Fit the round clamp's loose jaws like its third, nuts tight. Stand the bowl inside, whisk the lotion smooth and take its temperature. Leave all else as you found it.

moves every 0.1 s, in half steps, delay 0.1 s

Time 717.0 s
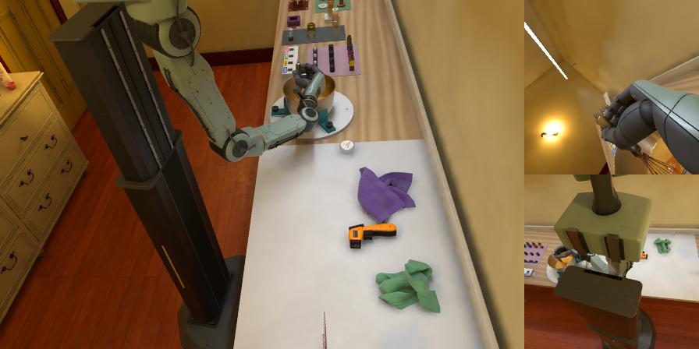C544 R513717604457497590589484542014t520536649i528572648m505567650r484563643e448701490

R586502598485524485500
R520500640487506494500
R434500617494482508500
R406498520504474515500
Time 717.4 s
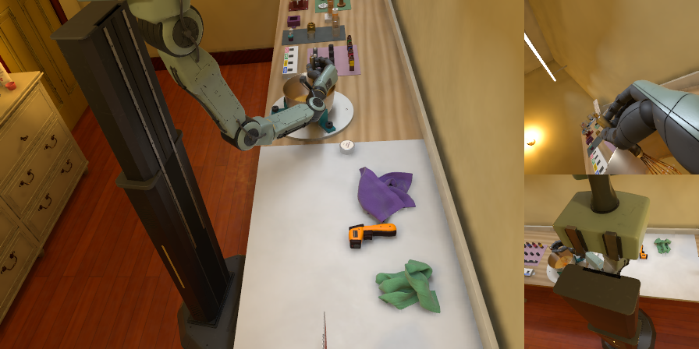C544 R517719627459505591590485541014t520536649i528572648m505567650r484563643e457697503

R427496407513480515500
R472500359514492508500
R549498393505514493500
R598498466496528483500
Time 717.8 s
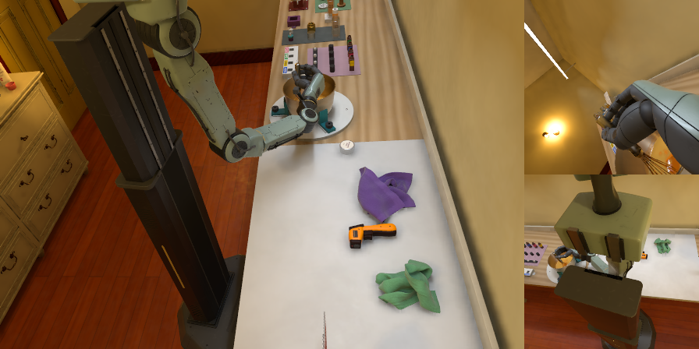C544 R512718605456497590589485543014t520536649i528572648m505567650r484563643e448701490

R577500569490520487500
R536502642485510494500
R467498616492492503500
R398498538503472514500
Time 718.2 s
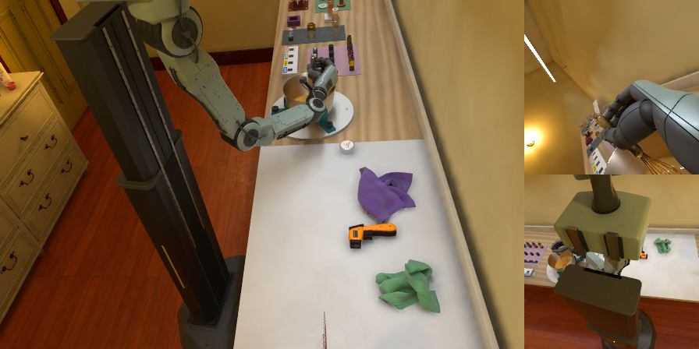C544 R519718626461505592591483539014t520536649i528572648m505567650r484563643e458697503

R409500439511474516500
R470498358514490508500
R535500369510508498500
R592500468497526486500
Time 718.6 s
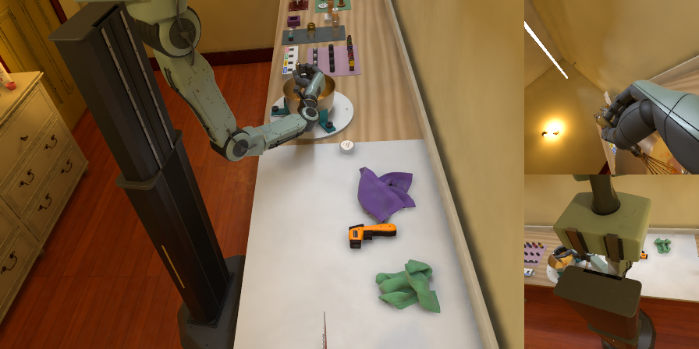C544 R511718605454497589588485545014t520536649i528572648m505567650r484563643e448701490

R590498574487526484500
R522500649485506494500
R448500624492486508500
R401498503506472516500
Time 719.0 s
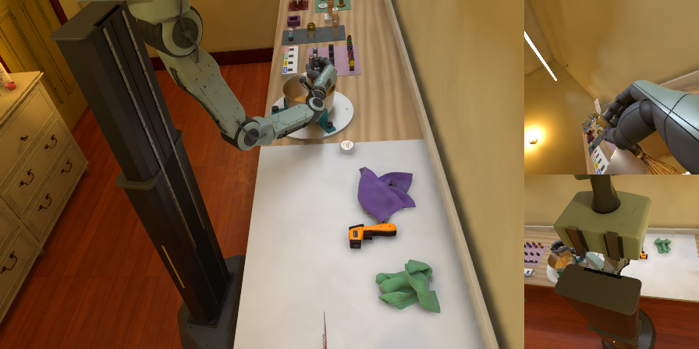C544 R514718627456503590589486544014t520536649i528572648m505567650r484563643e458697503

R422500394513478515500
R504498347513502501500
R570496400504520491500
R589500526493526486500
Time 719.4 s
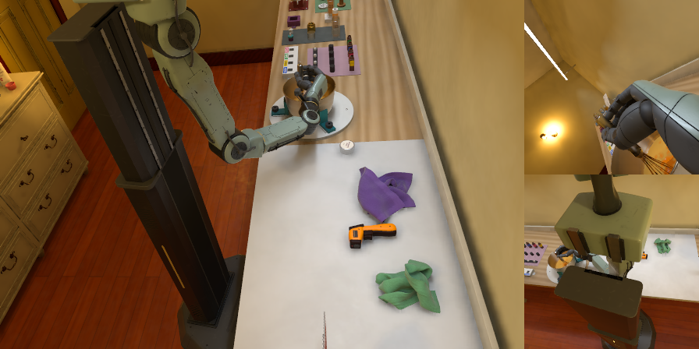C544 R515718603458498591590484541014t520536649i528572648m505567650r484563643e449701490

R569500622486520487500
R488502637487496499500
R417500590497476512500
R411498479507476514500
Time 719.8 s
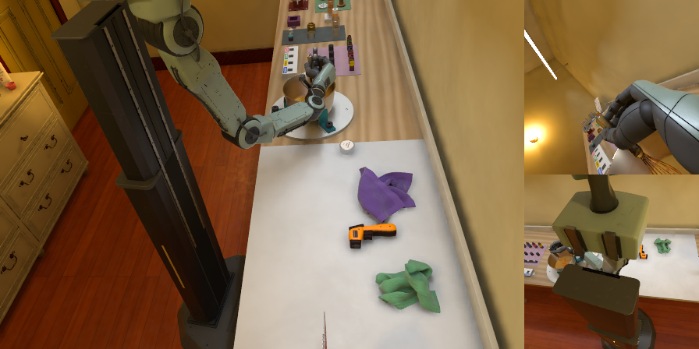C544 R514719628457504590589486544014t520536649i528572648m505567650r484563643e457697503

R437496379514482513500
R497500366512500503500
R577498409503522488500
R597500503494526484500
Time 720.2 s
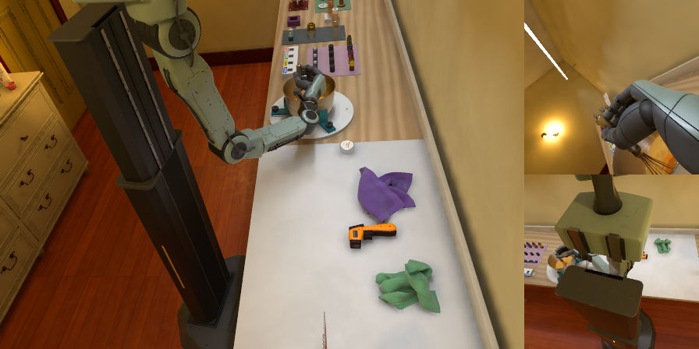C544 R515718604458498591590483541014t520536649i528572648m505567650r484563643e449701490

R562502603487518490500
R511500645486504496500
R439498591497484507500
R395498506506470516500
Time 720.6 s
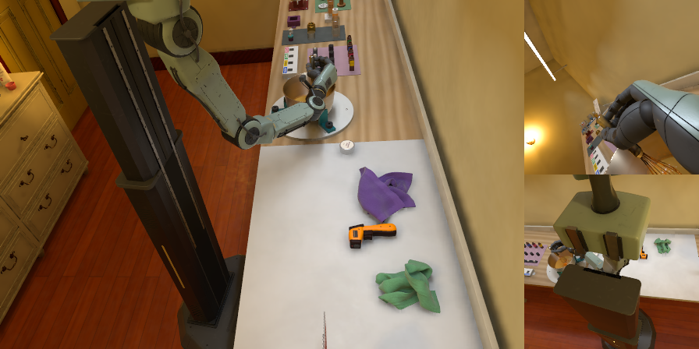C544 R517718626459505591590484541014t520536649i528572648m505567650r484563643e457697503

R430500406511480514500
R489498345515496506500
R555498399505516493500
R604498506492530483500
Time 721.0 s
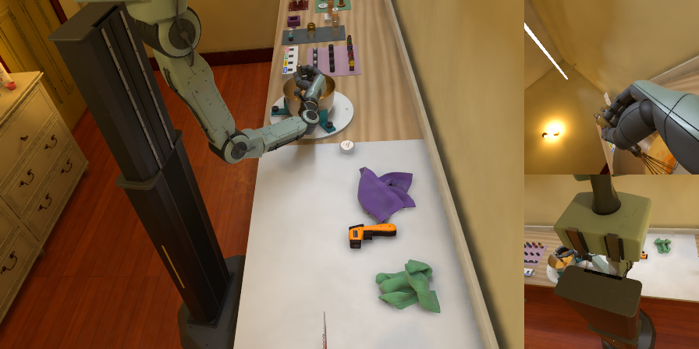C544 R513718604457497590589485543014t520536649i528572648m505567650r484563643e448701490

R573498604486520487500
R497502658486500498500
R430500590496482509500
R395498465510470517500
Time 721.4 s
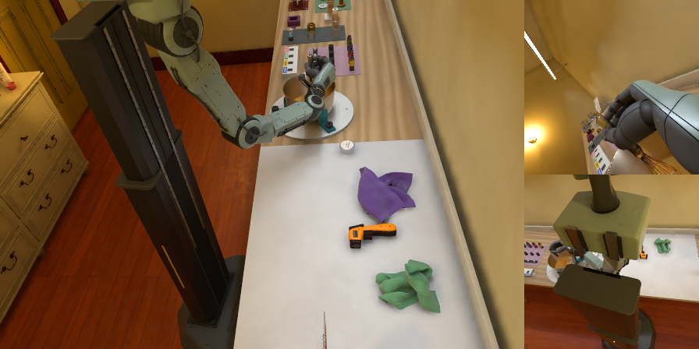C544 R516718627458505591589485542014t520536649i528572648m505567650r484563643e457697503

R438500377515482511500
R525496347513506499500
R578498425502522490500
R593502556489528484500
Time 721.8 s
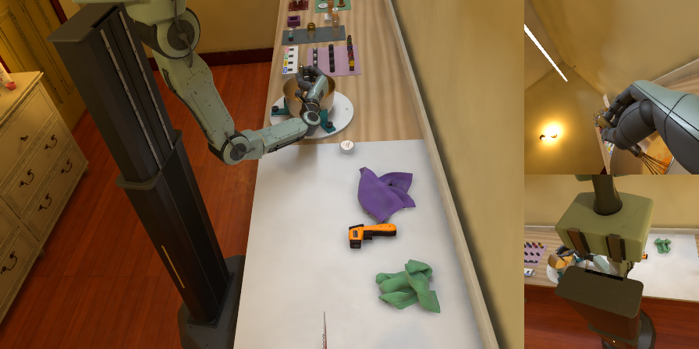C544 R516718603459498591590484540014t520536649i528572648m505567650r484563643e449701490

R552500630485516489500i499491497
R467500625490490502500
R425498581498480510500
R450496530499488506500
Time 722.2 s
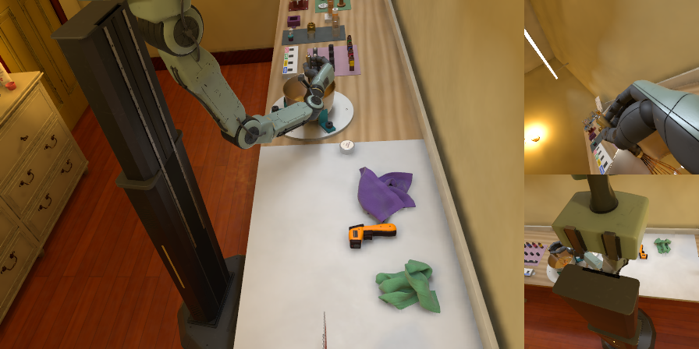C544 R513718628456504590589486544014t520536649i527572648m505567650r484563643e457697503

R483496504499496502500
hold
hold
hold
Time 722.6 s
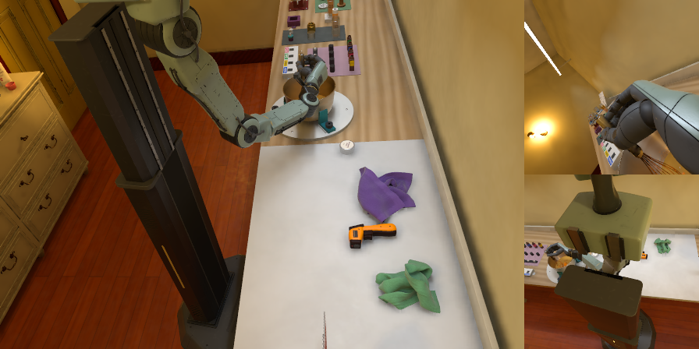C544 R513718628456504590589486544014t520536649i527572648m505567650r484563643e457697503

R500498500
R500498500
hold
hold
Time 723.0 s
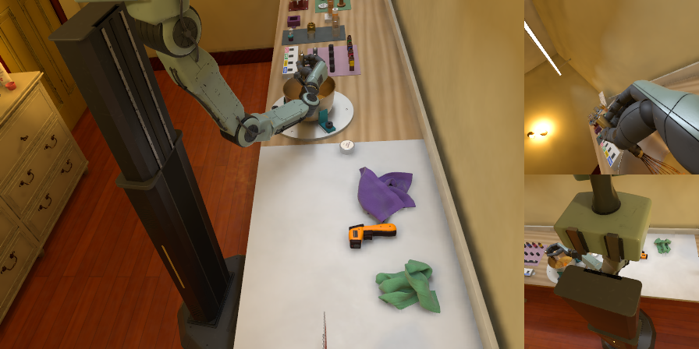C544 R513718628456504590589486544014t520536649i527572648m505567650r484563643e457697504

hold
hold
hold
hold
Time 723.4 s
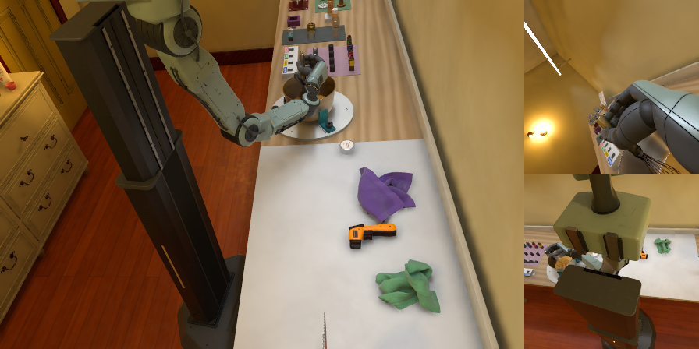C544 R513718628456504590589486544014t520536649i527572648m505567650r484563643e457697504

R476500435508492506500
R453502373517484512500
R498502370512500503500
R576496411503524488500
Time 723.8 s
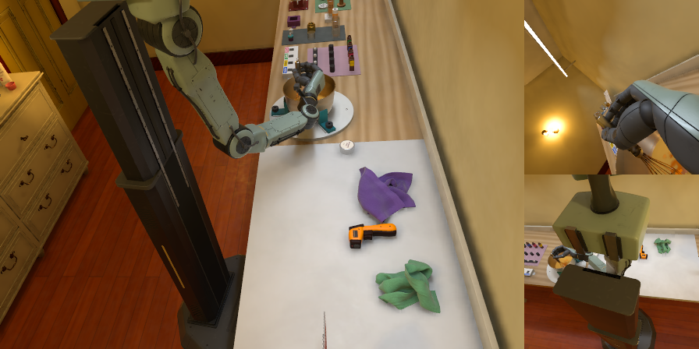C544 R509718609453497588588486546014t520536649i527572648m505567650r484563643e449701491

R592496505493526486500
R559502609487516490500
R510502646486504496500
R437500590496482509500
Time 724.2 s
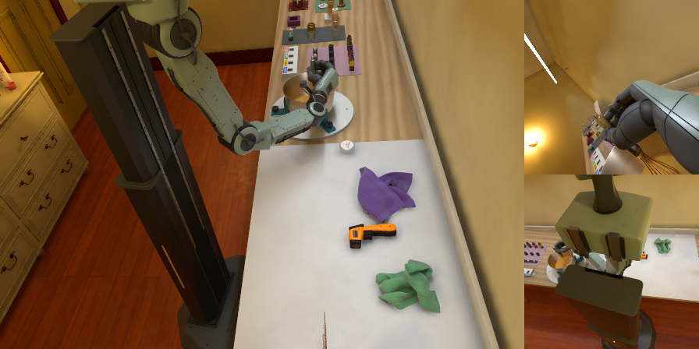C544 R522719623464506593591482537014t520536649i527572648m505567650r484563643e458697502

R395498500506470516500
R431498398512482512500
R492498344515498505500
R560500406505516493500
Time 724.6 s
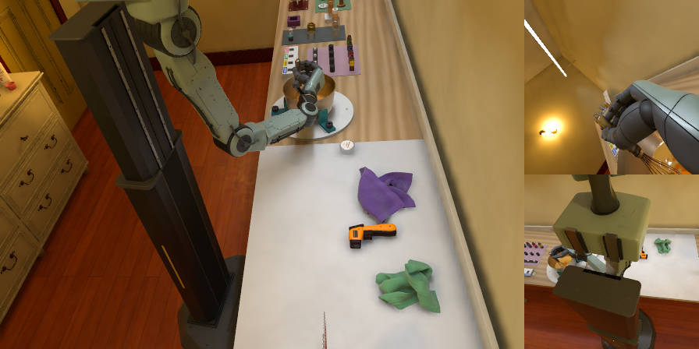C544 R509718608453496588587486546014t520536649i527572648m505567650r484563643e449701491

R605500513492530483500
R568500610486518487500
R492502658486498498500
R426498584498482510500
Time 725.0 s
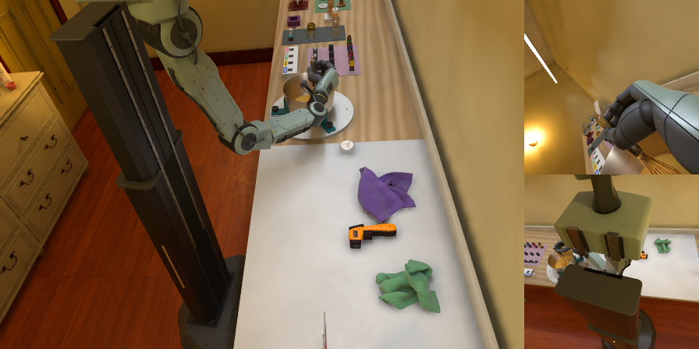C544 R521719625462506592591483538014t520536649i527572648m505567650r484563643e458697503

R393498460512470518500
R444502373514484513500
R530496347512508498500
R579498434500522489500
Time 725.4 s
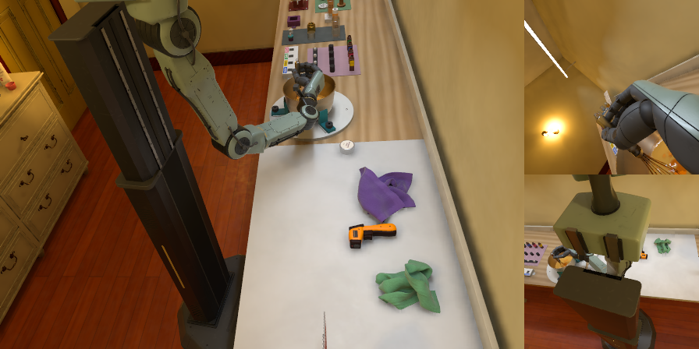C544 R511718605454496589588485545014t520536649i527572648m505567650r484563643e449701491

R595500563487528484500
R548500635485514489500
R460502637489488504500
R413500560501476513500
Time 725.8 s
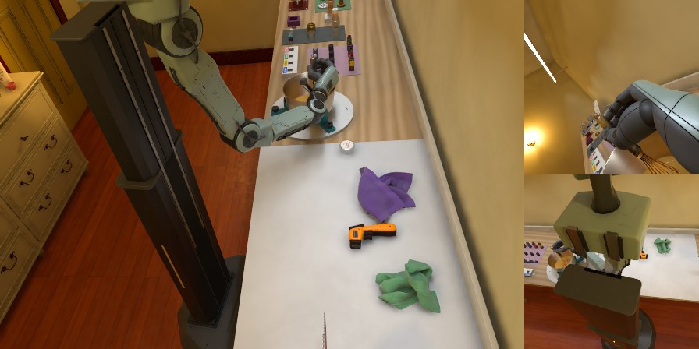C544 R519719626460506592590484540014t520536649i527572648m505567650r484563643e458697503

R418496442511478514500
R449498367515486511500
R525498378509506500500
R591498431499526487500
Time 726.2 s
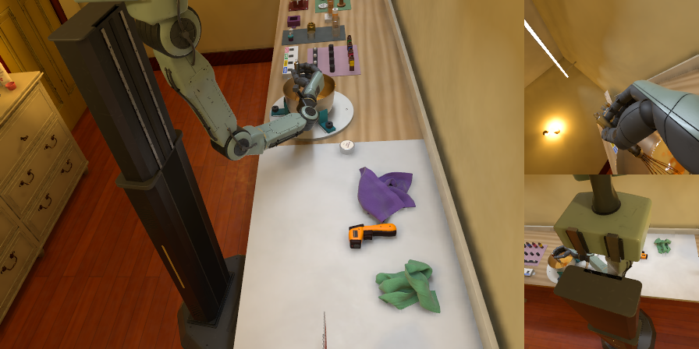C544 R510718607454497589588486545014t520536649i527572648m505567650r484563643e449701491

R589500537491526485500
R554502631485516489500
R491498636489498500500
R414498572499476513500
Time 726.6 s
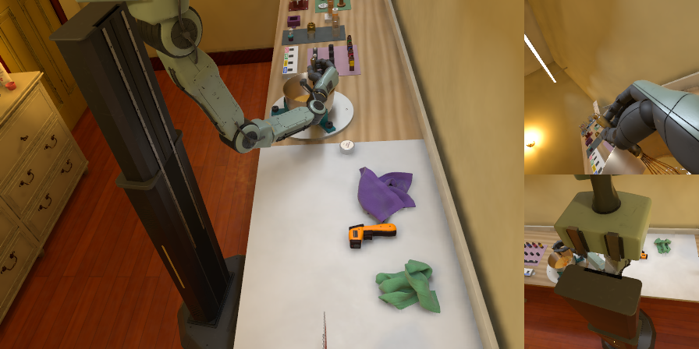C544 R521718624463506593591483538014t520536649i527572648m505567650r484563643e458697502

R399500476508472517500
R448498384513486510500
R507500353512500503500
R571498426502520490500t498527491
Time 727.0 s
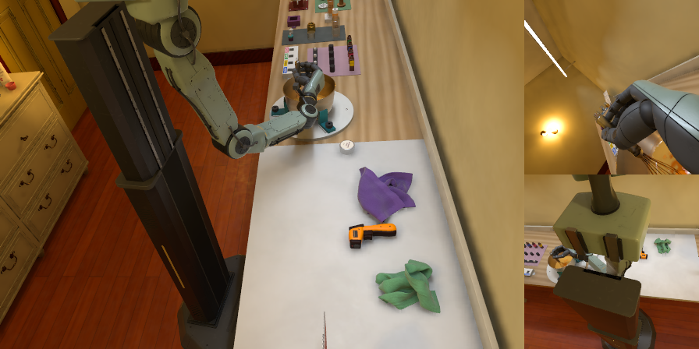C544 R509718607453496588588486546014t520536649i527572648m505567650r484563643e448701491

R604498528492530483500
R556500621487516490500
R485502655487496501500
R420498568500478511500
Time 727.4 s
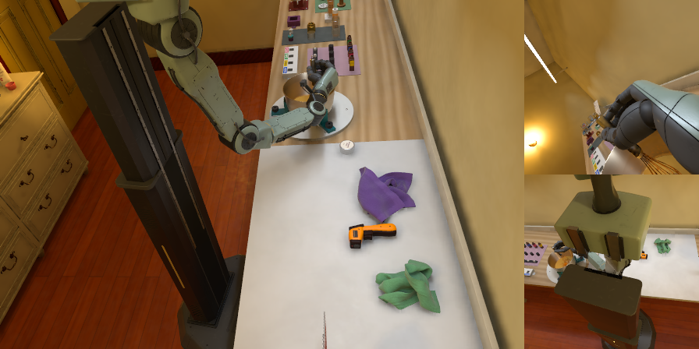C544 R520719625462506592591484539014t520536649i527572648m505567650r484563643e458697503

R397498446513470516500
R458500366513488510500
R540496354510512498500
R585498456499524487500
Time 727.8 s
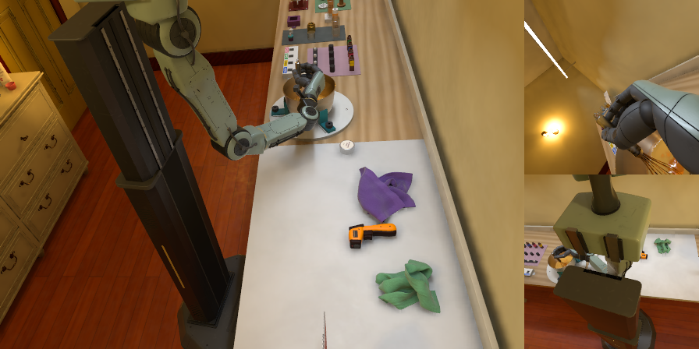C544 R512718604455497589589485544014t519536649i527572648m505567650r484563643e448701490

R594502585486528483500
R531500644485508494500
R442500632492484508500
R410498531503476512500
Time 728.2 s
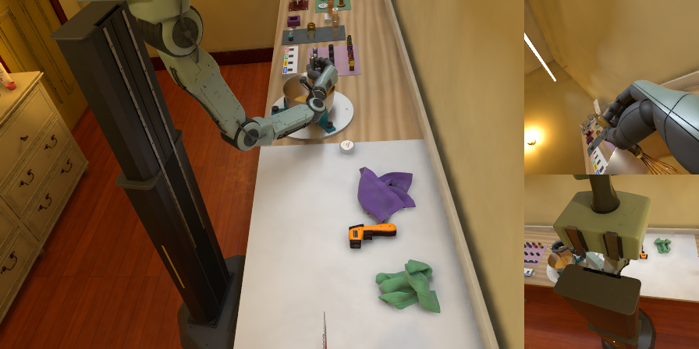C544 R517719627459505591590485541014t519536649i527572648m505567650r484563643e458697503

R422496414513478515500
R468500364514490508500
R548498386507514494500
R595500456497528486500
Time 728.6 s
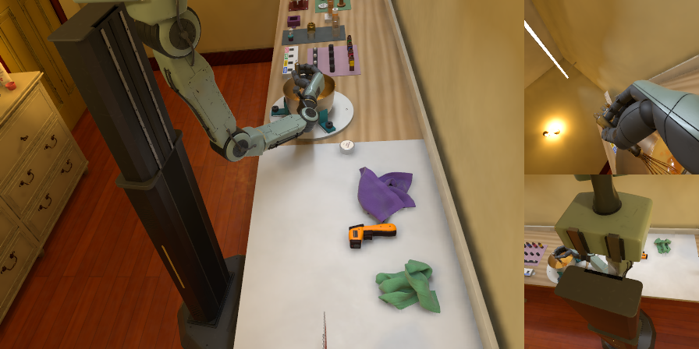C544 R512718605456497590589485543014t519536649i527572648m505567650r484563643e449701491

R579502565489522486500
R543500641484512491500
R472496619492492503500
R401498551502472516500
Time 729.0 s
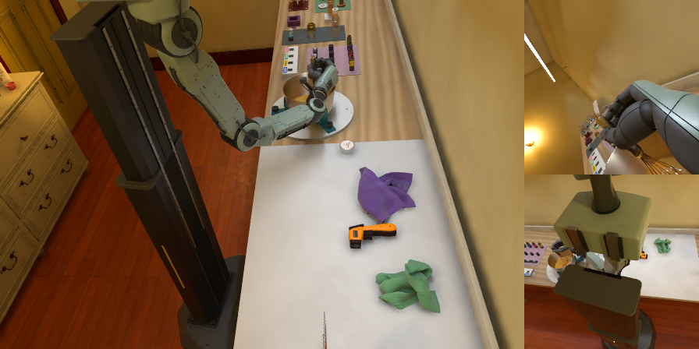C544 R520718625461505592591483539014t519536649i527572648m505567650r484563643e458697503

R408502451511476516500
R462498366514490508500
R523500366509506500500
R587498451499524487500
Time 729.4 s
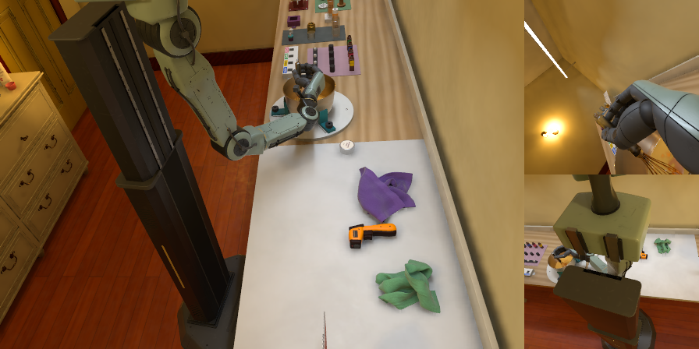C544 R510718606454497589588486545014t519536649i527572648m505567650r484563643e448701490

R597498553489526484500
R540500639486510492500
R465502640490492502500
R406498535503474514500
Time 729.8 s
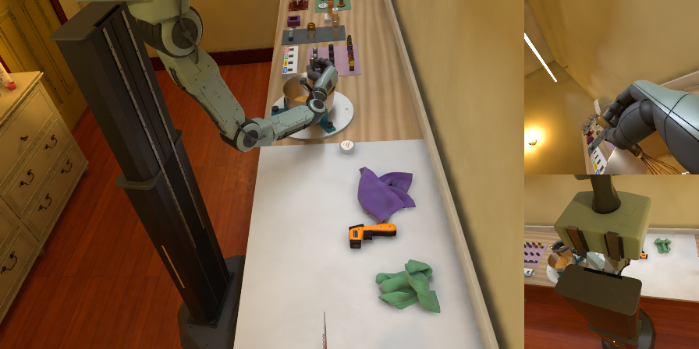C544 R519719627461505592590483540014t519536649i527572648m505567650r484563643e458696503

R407498422513474516500
R479498358513494506500
R550496369509514495500
R588500484497526488500
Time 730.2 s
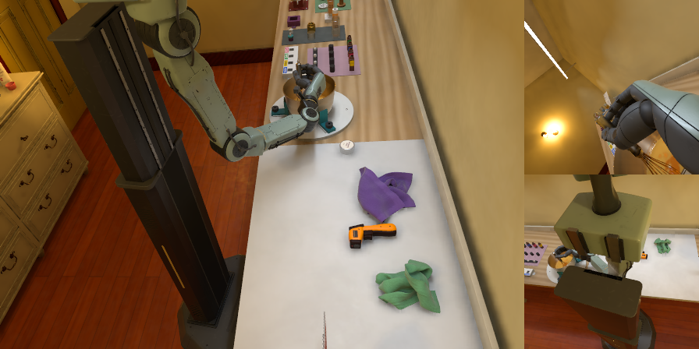C544 R513718604456497590589484543014t519536649i527572648m505567650r484563643e448701490

R588502599485526485500
R514500643486504496500
R435500620494482508500
R412498512505476513500
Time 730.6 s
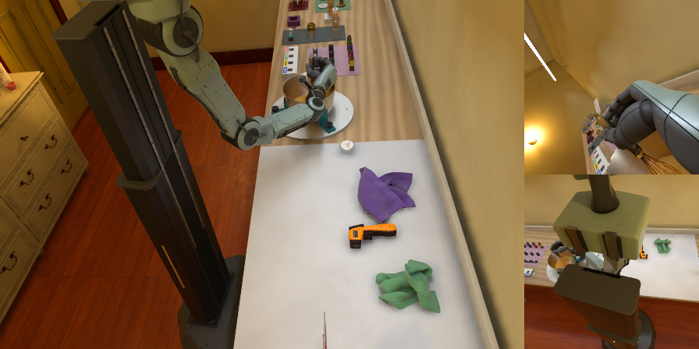C544 R516719628459505591590485542014t519536649i527572648m505567650r484563643e457697503

R425496402513478515500
R479500364513492506500
R561498389506518492500
R594500474497528486500
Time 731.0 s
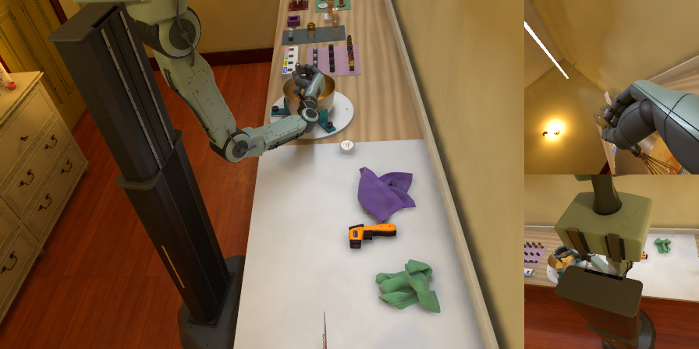C544 R513718605457497590589484542014t519536649i527572648m505567650r484563643e449701490

R571502583488520488500
R534500643484510493500
R459498609494488504500
R398498538504470515500
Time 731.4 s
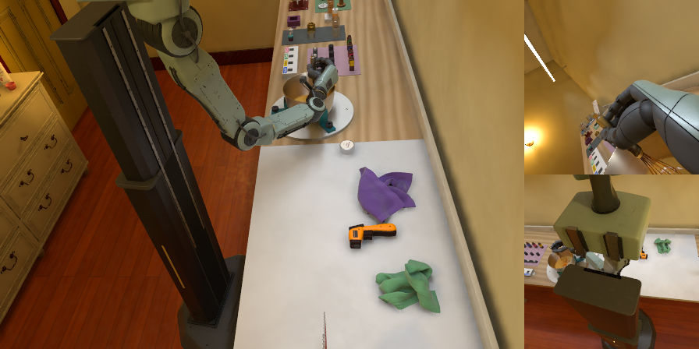C544 R515719626457504590589485543014t519536649i527572648m505567650r484563643e458697503

R417500435511478516500
R469496356514492508500
R534500377508508497500
R598498466497528486500
